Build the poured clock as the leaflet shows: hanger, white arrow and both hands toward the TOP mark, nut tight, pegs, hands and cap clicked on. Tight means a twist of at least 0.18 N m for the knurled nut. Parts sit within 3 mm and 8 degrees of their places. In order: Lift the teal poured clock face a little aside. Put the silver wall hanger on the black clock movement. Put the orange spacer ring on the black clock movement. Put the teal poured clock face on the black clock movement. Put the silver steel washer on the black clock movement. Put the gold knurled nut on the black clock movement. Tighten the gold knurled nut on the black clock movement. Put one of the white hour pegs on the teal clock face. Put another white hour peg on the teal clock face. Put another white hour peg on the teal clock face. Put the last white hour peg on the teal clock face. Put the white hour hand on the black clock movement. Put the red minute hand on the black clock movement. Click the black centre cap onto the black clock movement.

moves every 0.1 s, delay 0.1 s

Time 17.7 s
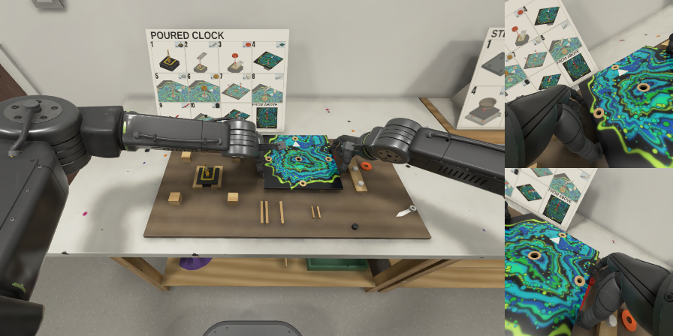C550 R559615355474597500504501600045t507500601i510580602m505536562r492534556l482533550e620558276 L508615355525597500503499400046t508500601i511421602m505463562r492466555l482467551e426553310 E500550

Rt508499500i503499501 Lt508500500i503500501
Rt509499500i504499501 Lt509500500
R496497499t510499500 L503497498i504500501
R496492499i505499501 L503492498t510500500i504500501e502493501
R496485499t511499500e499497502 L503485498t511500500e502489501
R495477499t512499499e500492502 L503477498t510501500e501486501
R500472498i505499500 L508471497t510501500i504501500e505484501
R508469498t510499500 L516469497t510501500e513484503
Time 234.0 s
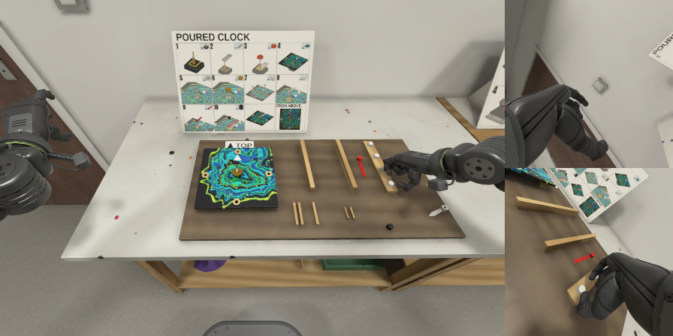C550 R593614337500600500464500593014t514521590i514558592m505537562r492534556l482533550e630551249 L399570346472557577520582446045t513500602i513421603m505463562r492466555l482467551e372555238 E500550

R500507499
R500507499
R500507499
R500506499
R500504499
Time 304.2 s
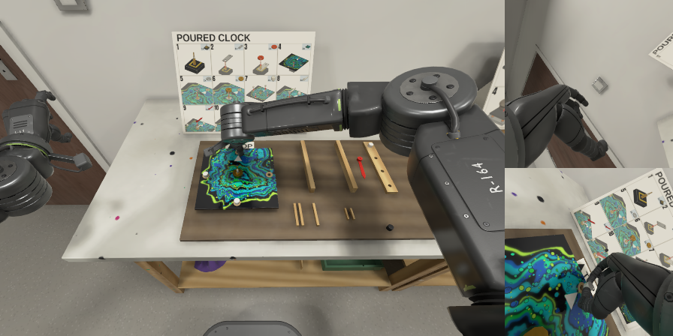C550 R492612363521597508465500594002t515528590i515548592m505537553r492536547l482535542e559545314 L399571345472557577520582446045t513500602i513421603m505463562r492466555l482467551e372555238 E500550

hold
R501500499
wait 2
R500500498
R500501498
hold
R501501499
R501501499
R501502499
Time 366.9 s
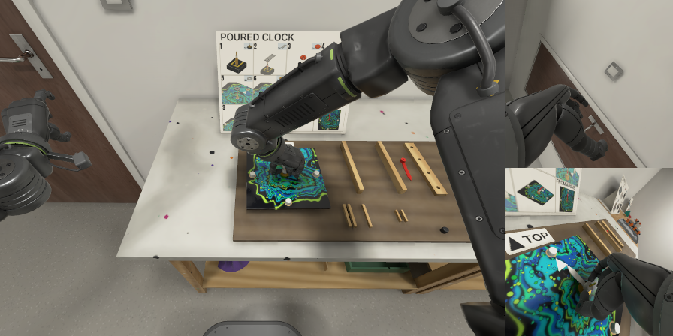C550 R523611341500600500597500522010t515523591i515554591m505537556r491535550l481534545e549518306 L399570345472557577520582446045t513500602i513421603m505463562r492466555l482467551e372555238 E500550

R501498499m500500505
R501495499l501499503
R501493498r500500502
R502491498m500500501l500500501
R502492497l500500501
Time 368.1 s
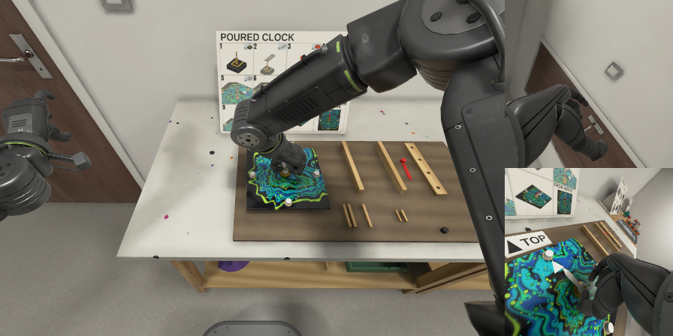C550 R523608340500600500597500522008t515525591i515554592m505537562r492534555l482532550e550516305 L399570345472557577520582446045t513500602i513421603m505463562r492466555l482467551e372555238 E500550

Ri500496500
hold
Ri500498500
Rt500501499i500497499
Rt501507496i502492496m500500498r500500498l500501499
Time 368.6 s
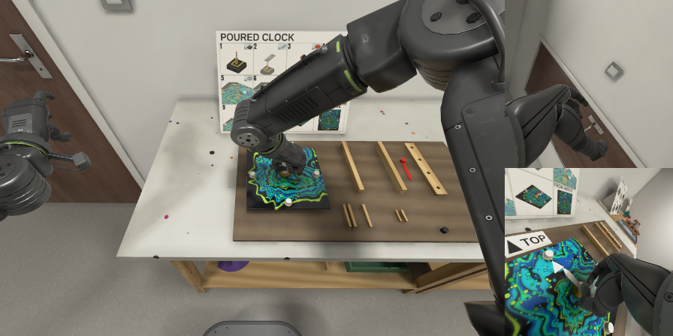C550 R523608340500600500597500522001t515529591i515548592m505537562r492534555l482532550e550516305 L399570345472557577520582446045t513500602i513421603m505463562r492466555l482467551e372555238 E500550

Rt500501499i500499499m500500501r500499500l500500501
Rt499501500i499502501m500500501l500500501
Rt499499501i498505502r500500501
Rt499500501
Ri500501500
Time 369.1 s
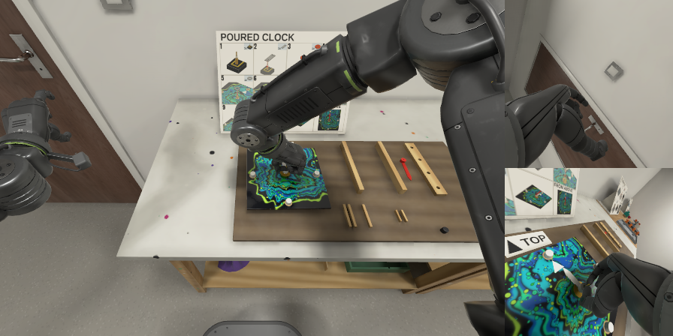C550 R523608340500600500597500522000t514531590i515548592m506537562r492533555l482533550e550516305 L399570345472557577520582446045t513500602i513421603m505463562r492466555l482467551e373555238 E500550

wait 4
R501501500t501500500
R500502500
R500503499
R500504499
R501504499
R501499499
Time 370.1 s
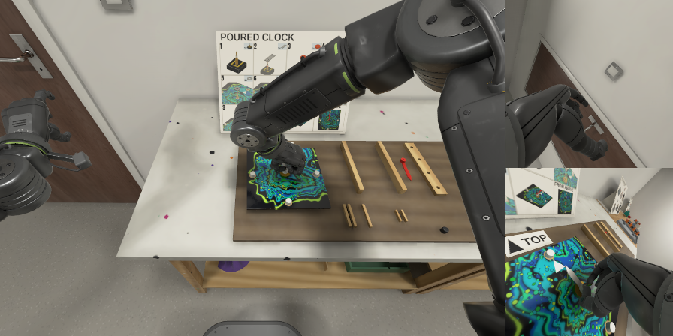C550 R523608340500600500597500522000t515530590i515548591m505537562r492534555l482533550e550516306 L399570345472557577520582446045t513500602i513421603m505463562r492466555l482467551e372555238 E500550

Rt500501500i500500501
hold
hold
hold
hold
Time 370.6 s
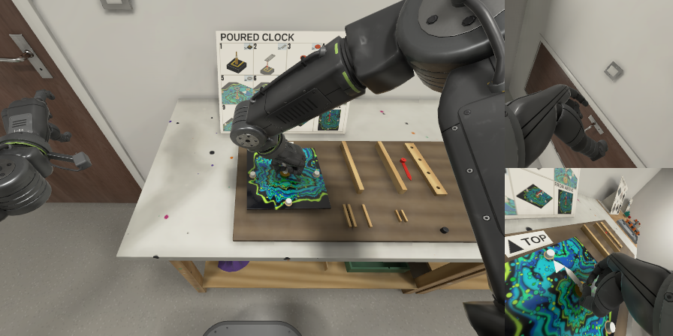C550 R523608340500600500597500522000t515531590i516548592m505537562r492534555l482533550e550516306 L399570345472557577520582446045t513500602i513421603m505463562r492466555l482467551e372555238 E500550

hold
hold
Ri499500500
hold
R501501499t499500500
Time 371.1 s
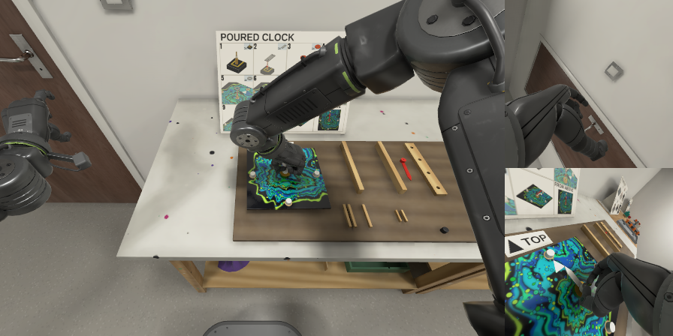C550 R523608340500600500597500522000t515531590i515548592m505537562r492534555l482533550e550516306 L399570345472557577520582446045t513500602i513421603m505463562r492466555l482467551e372555238 E500550

R501503499
R501504499
R501505499
R501506499i499500501
R501507499t500500501
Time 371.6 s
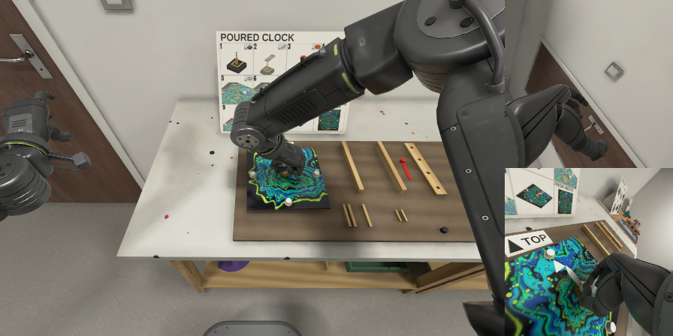C550 R523609341500600500597500522000t514531590i515548591m506537562r492534555l482533550e550517306 L399570345472557577520582446045t513500602i513421603m505463562r492466555l482467551e372555238 E500550

R501508499t501502500i500498500l500500499
R501509499t501506498i501495498m500500497r500500498l501500498
R501500500500500500500t502510496i502491496
Rt502512494i502489495r500500497l501500498
R502499500t502511495m500500497l501500498
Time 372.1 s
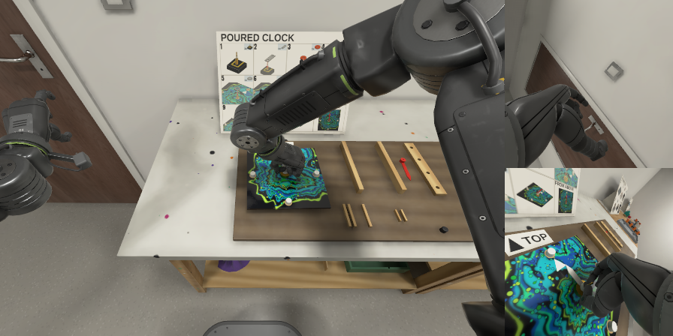C550 R523609341500600500597500522000t514532588i516545589m506537560r492534554l482533549e550517307 L400570346472557577520582446045t513500602i513421603m505463562r492466555l482467551e373555238 E500550

Rt502511495i501491495r500500498
Rt502511494m500500497r500500498l500500498
Rm500500497r500500498l500500498
R502500499t503510495m500500498
Rt501505498i501496498m499500500l501500500
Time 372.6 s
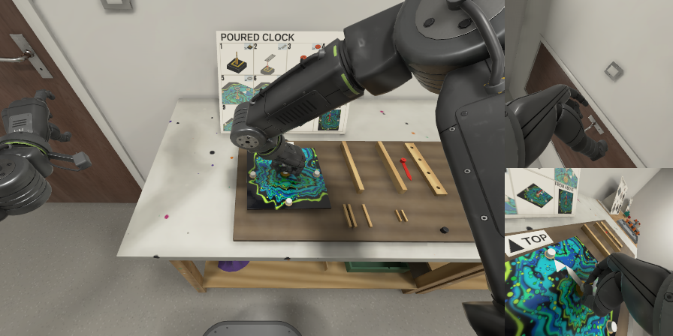C550 R523609341500600500597500522000t514533589i516545590m506537556r492534551l482533546e550517306 L400570345472557577520582446045t513500602i513421603m505463562r492466555l482467551e373555238 E500550

Rt500499500i501500500m500500502r500500501l500500501
Ri500501500
Rt500498500i500502500l500500501
R501500499t500498500i499503500
Rt500496500i499505500
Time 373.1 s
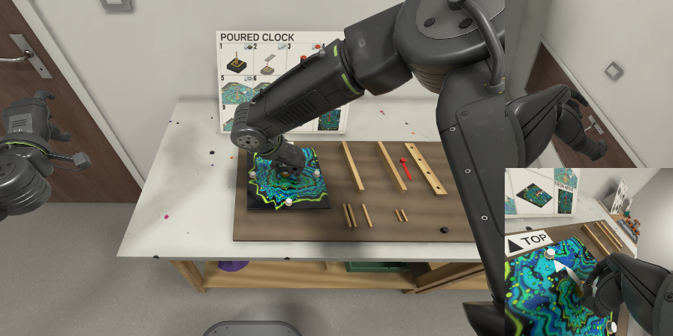C550 R523609340500600500598500522000t514531589i516546590m506537557r492533551l482533547e550517306 L400570345472557577520582446045t513500602i513421603m505463562r492466555l482467551e373555238 E500550

Rt500492502i498507501m500500502r500500502l500500501
Rt501492501i499507501m500500503r500500503
Rt501495501i499505501m500500504l500500502
hold
Rr500500501
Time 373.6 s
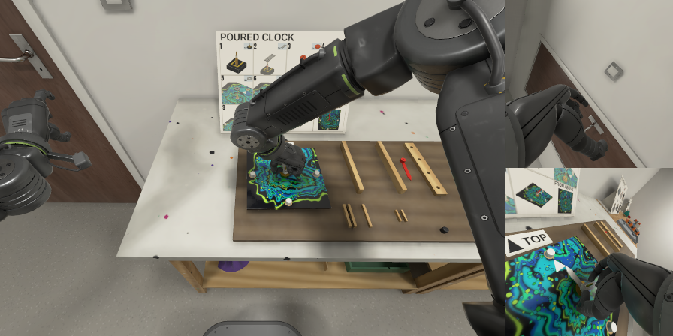C550 R523609340500600500598500522010t515523590i515554591m506537561r492533554l482533548e550517306 L399570345472557577520582446045t513500602i513421603m505463562r492466555l482467551e372555238 E500550

R501499499r500500501l500500501
R501491499m500500501l500500501
R502480499
R513473501500498500500
R529473504500497500500
R546481508500495500500
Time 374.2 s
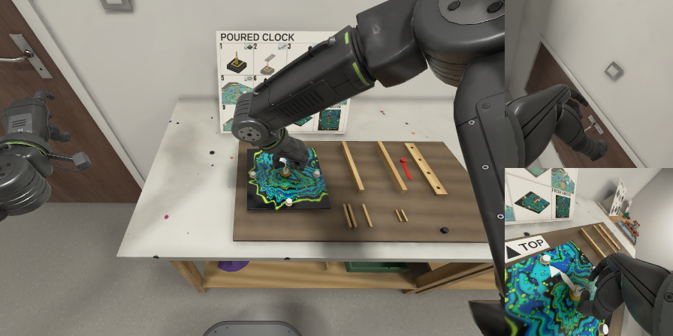C550 R525603341500600500597500523010t515523590i515555591m506537562r492533555l482533550e552514304 L399570345472557577520582446045t513500602i513421603m505463562r492466555l482467551e373555238 E500550

R560491511500493500500e544488489
R567500512500492500500e547493489
R570505513500492500500
R570507513500492500500e556508489
R571508513500492500500e562517488
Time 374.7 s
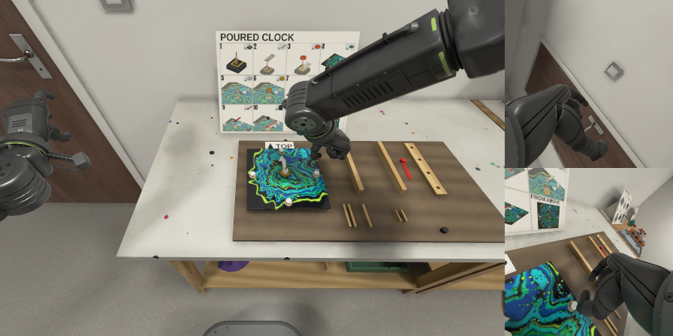C550 R549601346500600500594500533010t515523590i515555591m506537562r492533555l482533550e569509300 L399570345472557577520582446045t513500602i513421603m505463562r492466555l482467551e372555238 E500550

R571508513500492500500e566524485
R572509513501492500500e564528481
R572509513501492499500e559529478
R572509513501492499500e553529475
R571509513501492499500e548531474
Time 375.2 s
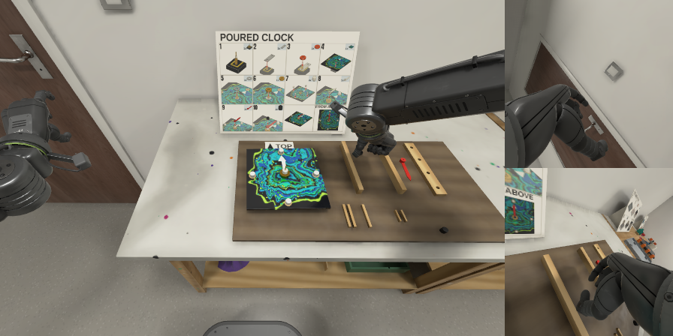C550 R578604352499600500590501544010t515523590i515555591m506537562r492533555l482533550e595518293 L399570345472557577520582446045t513500602i513421603m505463562r492466555l482467551e372555238 E500550

R571508513501492499500e546535472
R571509513501492499500e542540472
R570510513501492500500e537543473
R557513510e526537480
R537517505501497499500e515531490
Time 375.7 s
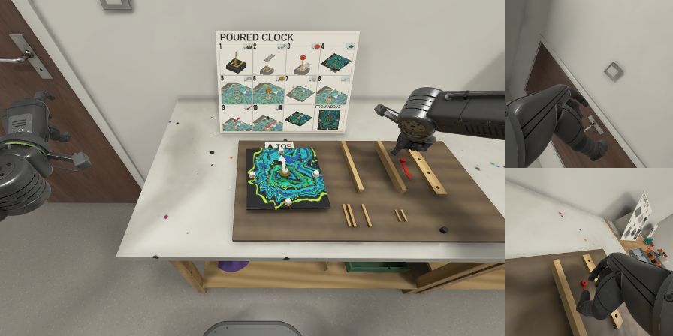C550 R606608358499600500584501554010t515523590i515555591m506537562r492533555l482533550e614532282 L399570345472557577520582446045t513500602i513421603m505463562r492466555l482467551e372555238 E500550

R518516502e507521496
hold
hold
hold
hold
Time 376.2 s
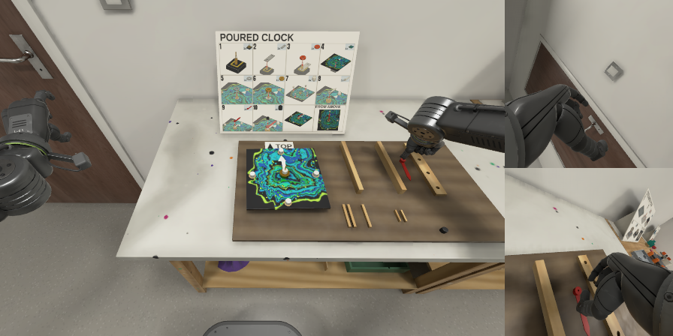C550 R613613359500600500583500555010t515523590i515555591m506537562r492533555l482533550e618541279 L399570345472557577520582446045t513500602i513421603m505463562r492466555l482467551e372555238 E500550

hold
hold
R499500499
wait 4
R500502499500499500500
R500504499
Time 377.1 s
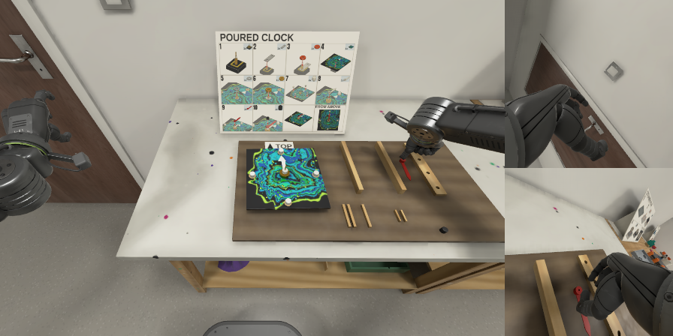C550 R612613359500600500583500555010t515523590i515555591m506537562r492533555l482533550e618541280 L399570345472557577520582446045t513500602i513421603m505463562r492466555l482467551e372555238 E500550

R500506499500498500500
R500507499e501508500
R500507499
R500507499
R500507499
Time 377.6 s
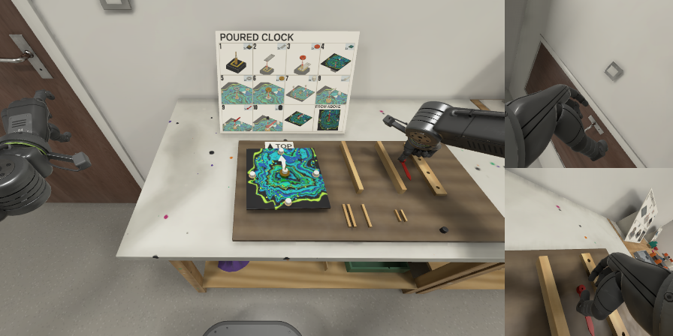C550 R612616359500600500582500557010t515523590i515555591m506537562r492533555l482533550e618542280 L399570345472557577520582446045t513500602i513421603m505463562r492466555l482467551e372555238 E500550

R500507499
R500507499e500506501
R500507499e500510502
R500507499e501510500
R500507499e500508501
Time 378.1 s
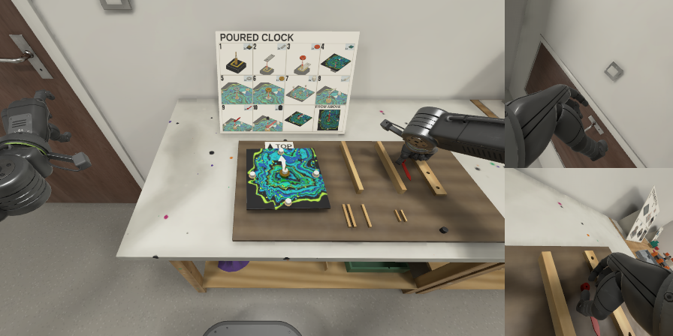C550 R612619359500600500582500557010t515523590i515555591m506537562r492533555l482533550e618545280 L399570345472557577520582446045t513500602i513421603m505463562r492466555l482467551e372555238 E500550

Re500504500
hold
R500500499
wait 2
Rt500505500i501496500
hold
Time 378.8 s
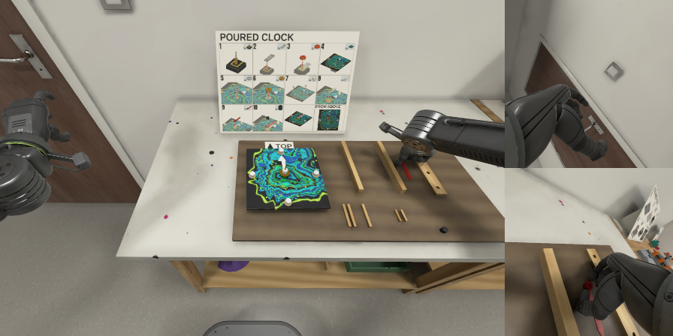C550 R612621359500600500582500557010t515523590i515555591m506537562r492533555l482533550e618547280 L399570345472557577520582446045t513500602i513421603m505463562r492466555l482467551e372555238 E500550

Ri501496500
Ri500496500
Rt500498500i500499500
Rt500500499i500497499m500500498r500501499l500500499
Rt500502498i500497498m500500497r500500497l501500498
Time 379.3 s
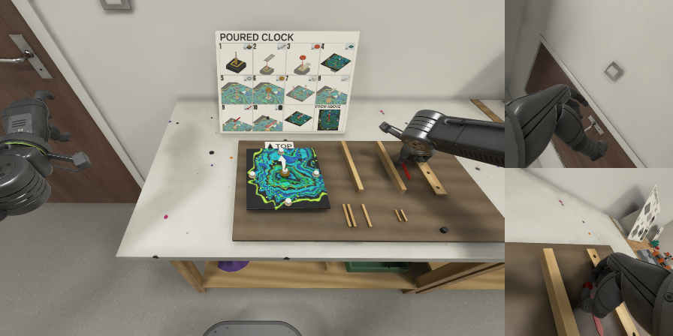C550 R612621359500600500582500557004t515527591i515551592m506537562r492533555l482533550e618547280 L399570345472557577520582446045t513500602i513421603m505463562r492466555l482467551e372555238 E500550

Rt501504498i501496498
Rt501505499m500500497r500500498l501501498
Rm500500497r500500498l500500498
Rt500504499i500496499r500500498
Rm500500497r500500498l500500498
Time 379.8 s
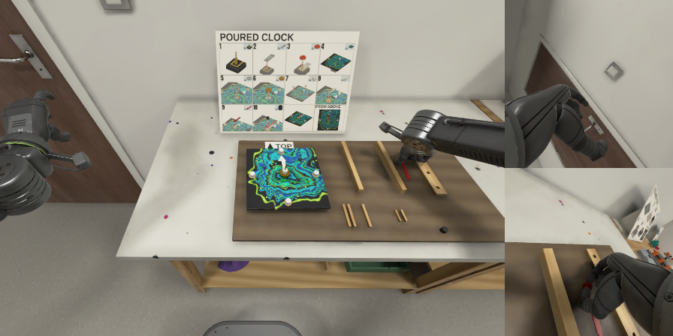C550 R612621359500600500582500557003t515528590i516550591m506537558r492534552l483533547e618547280 L399570345472557577520582446045t513500602i513421603m505463562r492466555l482467551e372555238 E500550

Rr500500498
hold
R500499499m500500498r500501498l500501499
R500494499
R500488499
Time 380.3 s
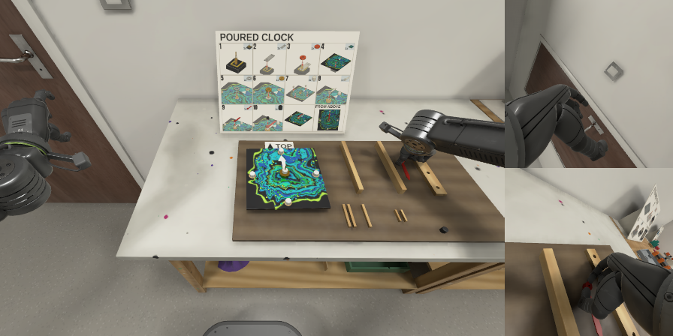C550 R612621359500600500582500557003t515528590i515550592m506537555r492534549l482534545e618547280 L399570345472557577520582446045t513500602i513421603m505463562r492466555l482467551e372555238 E500550

R500478499
R498471498500498500500i501495498m500501499r499501499l500501499
R488469496500487500500
R475471494500475500500
R463479492500462500500
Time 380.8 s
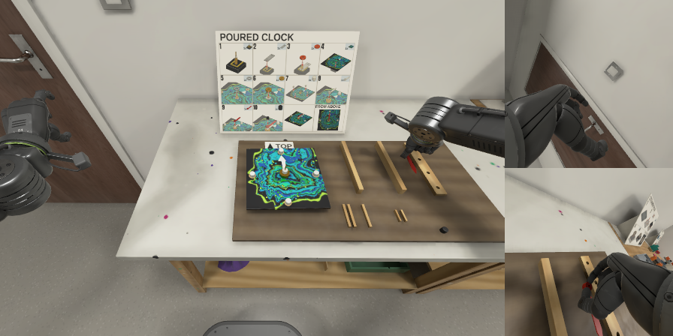C550 R610611359500600500578500563004t515527590i515549592m506538553r491535548l482535544e620545277 L399570345472557577520582446045t513500602i513421603m505463562r492466555l482467551e372555238 E500550

R456486490500455501500e510496480
R453490490500451501500
R451492489500450501500
R451493489500449500500
R451493489500449501500
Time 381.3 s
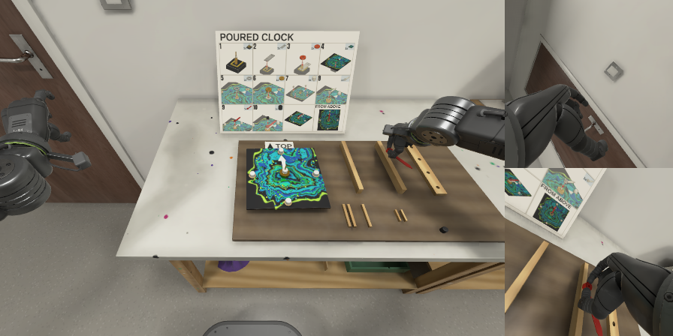C550 R592606355500600500525500597004t515527590i515549592m506538553r491535548l482535543e623543270 L399570345472557577520582446045t513500602i513421603m505463562r492466555l482467551e372555238 E500550

R451493489500449501500
R451493490501449501500
R451494490501449501500e494496512
R451493490501449501500e491494517
R451493490500449501500
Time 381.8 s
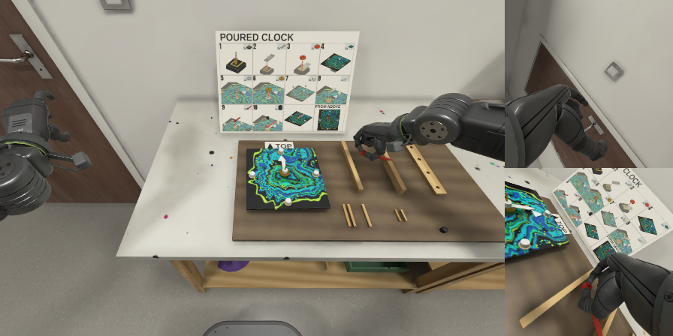C550 R572604351501600500455501589004t515527590i515549592m506538553r491535548l482535543e623543270 L399570346472557577520582446045t513500602i513421603m505463562r492466555l482467551e372555238 E500550

R450493490500449501500
R450493490500449502500
R450494489500448502500
R450494489500448502500
R449494489500448501500e467505542
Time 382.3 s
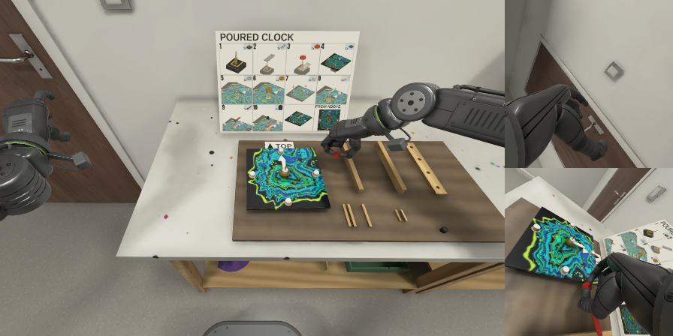C550 R552601347501600500407501537004t515527590i515549592m506538553r491535548l482535543e618543280 L399570345472557577520582446045t513500602i513421603m505463562r492466555l482467551e372555238 E500550

R449494489500449501500e462503543
R449495489499449501500e456504544
R450496489500450501500e451504543
R452499489500451501500
R460505491500459501500
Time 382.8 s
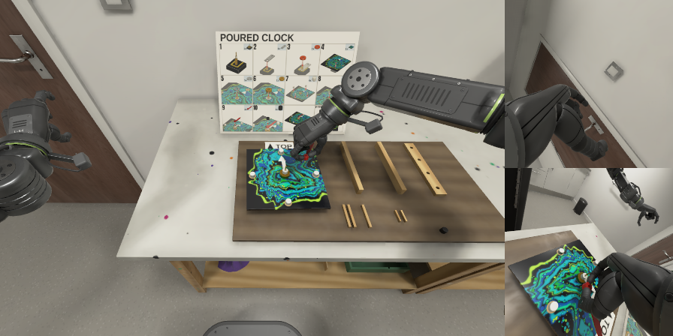C550 R532599343500600500406500466004t515527590i515549592m506538553r491535548l482535543e602545297 L399570345472557577520582446045t513500602i513421603m505463562r492466555l482467551e372555238 E500550

R470510492500469500500e461506524
R482509495500482500500e475503514
Re487501507
hold
hold
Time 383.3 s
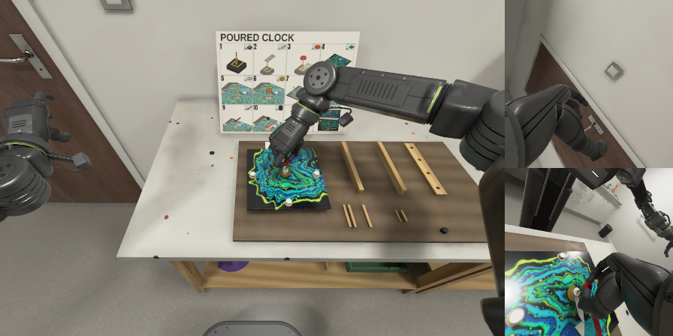C550 R522602341500600500423500436004t515527590i515549592m506538553r491535548l482535543e589547306 L399570345472557577520582446045t513500602i513421603m505463562r492466555l482467551e372555237 E500550

R501500499
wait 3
R502499499
hold
R502499499
hold
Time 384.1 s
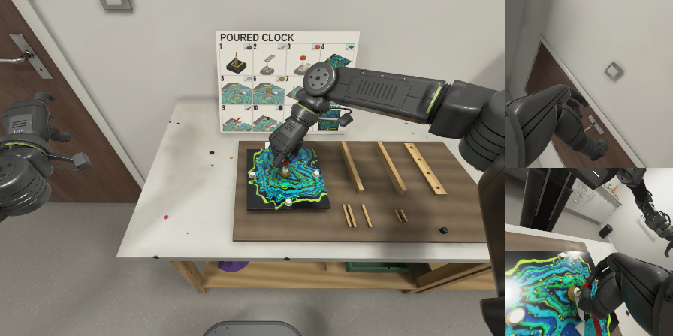C550 R522602341500600500423500436004t515527590i515549592m506538553r491535548l482535543e589547306 L399570345472557577520582446045t513500602i513421603m505463562r492466555l482467551e372555237 E500550

hold
R501501499
R502503499
R502505499
R502505499
R502505499
R501504499
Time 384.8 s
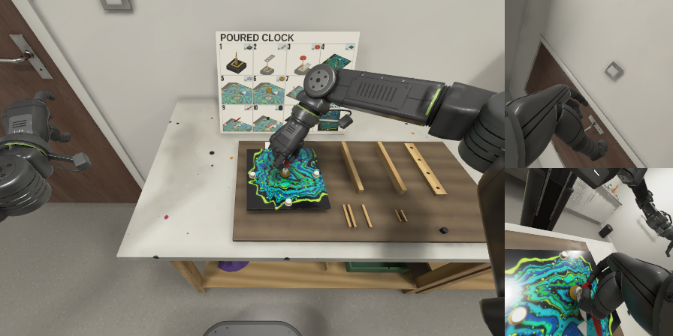C550 R522604341500600500423500436004t515527590i515549592m506538553r491535548l482535543e589548306 L399570345472557577520582446045t513500602i513421603m505463562r492466555l482467551e372555237 E500550

R501504499
R501504499
R501499499
R501499499
hold
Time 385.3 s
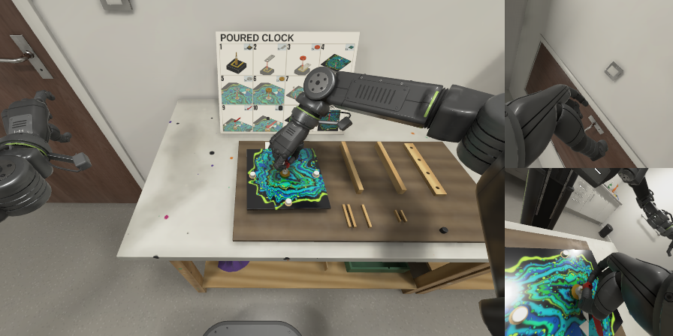C550 R522605341500600500423500436004t515527590i515549591m506538553r491535548l482535543e589548306 L399570345472557577520582446045t513500602i513421603m505463562r492466555l482467551e372555238 E500550

hold
hold
hold
hold
hold
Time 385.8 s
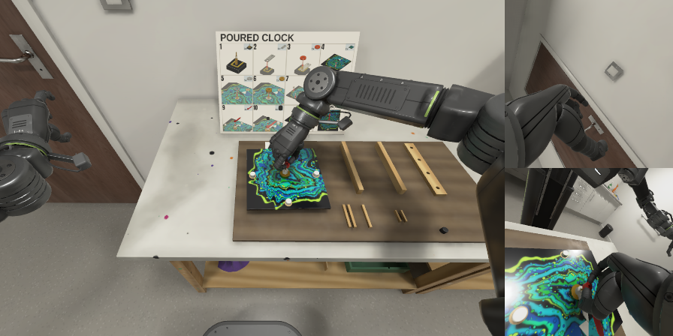C550 R522604341500600500423500436004t515527590i515549592m506538553r491535548l482535543e589548306 L399570345472557577520582446045t513500602i513421603m505463562r492466555l482467551e372555238 E500550

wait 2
R500499499
hold
R500500499t500504500i501495497
R501501499
R501502499
